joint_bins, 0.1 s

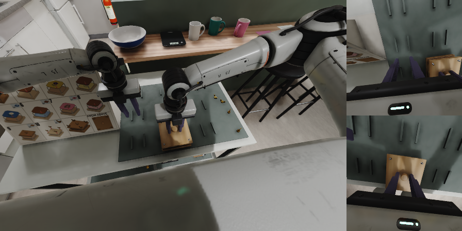R joints 94 23 -107 115 -94 74 92, 354 -58 74, 0 0 -100, 0 -100 0, 36. L joints 89 31 -96 100 -91 83 69, 453 113 102, 0 0 -100, 0 -100 0, 38. Torso joints 375. Base. Head -10 57. Camera 139 -13 530, 53 -10 -84, -18 -98 0

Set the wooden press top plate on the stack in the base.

128 128 128 128 128 128 128 91 128 128 128 128 128 128 128 76 128 128 128 128 128 128
